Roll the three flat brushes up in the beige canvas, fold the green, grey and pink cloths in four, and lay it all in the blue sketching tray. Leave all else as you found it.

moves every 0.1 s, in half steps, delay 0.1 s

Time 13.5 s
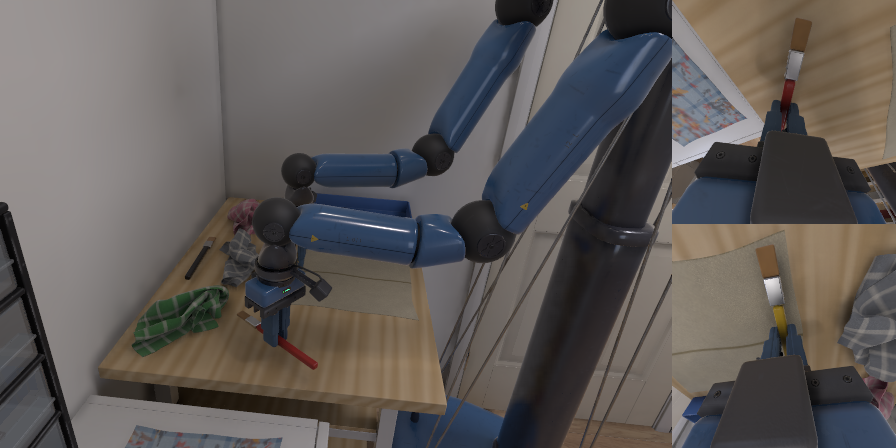C527 R487637472500600501400499510012e562573498 L483634405499600500568500573012e563574403

R519500508 L520498511500530500500
R519500508 L521498511500532500500
R519502508 L523500510499534498500
R518504506 L521500511500534500500
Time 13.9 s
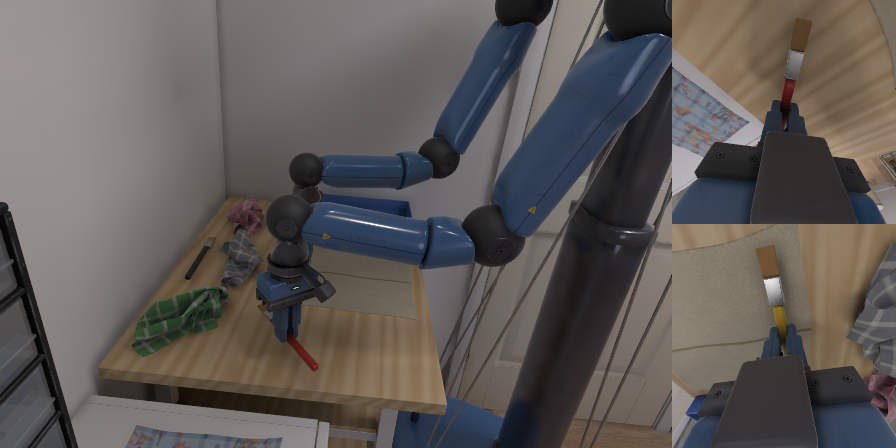C527 R491637474500600501400500510012e566575499 L488634407499600500584501554012e567576404

R518504506 L521500511500534500500
R518506506 L521500511500532500500
R516506504 L521500511500532500500
R514506505 L521500511500530500500
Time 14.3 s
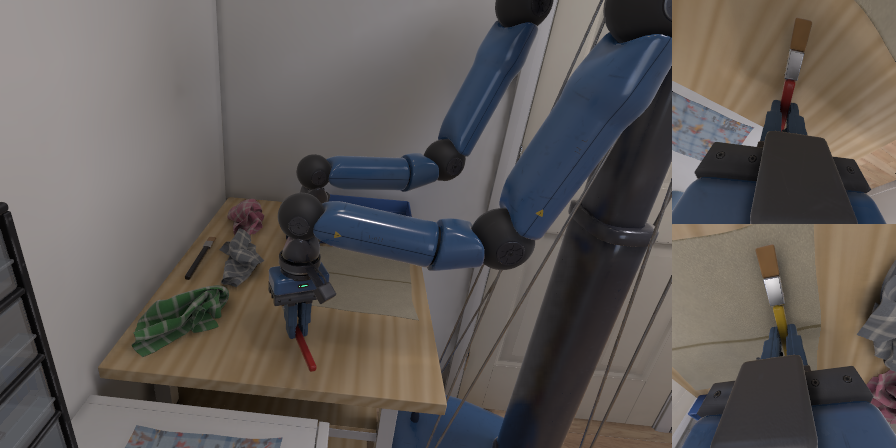C527 R495639475500600501400499510012e570577501 L492634410499600500595501531012e572578405

R514506505 L518500512500528500500
R509504504 L515500510499526498500
R507504502 L513500511500522500500
R505508503 L511500510500518500500
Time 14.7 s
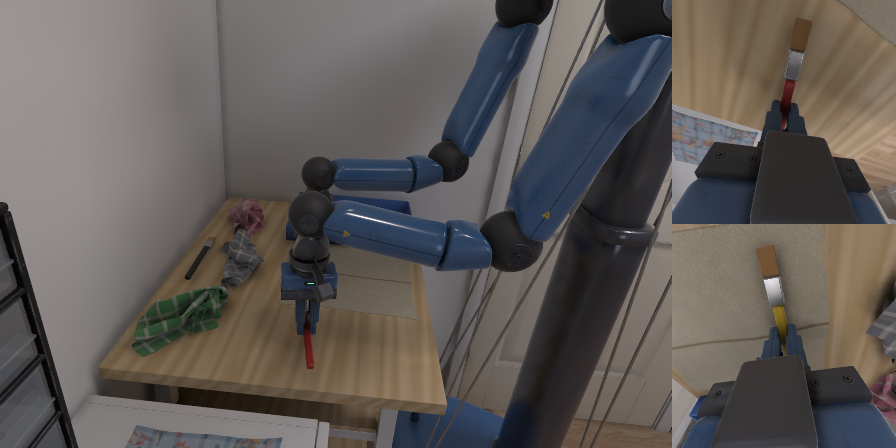C527 R497640476500600501400500510012e573578502 L496634412500600500599500511012e575579405

R504508501 L509500510500516500500
R504508501 L507500511500516500500
R504510501 L507502511500516500500
R502510501 L507502511500514500500
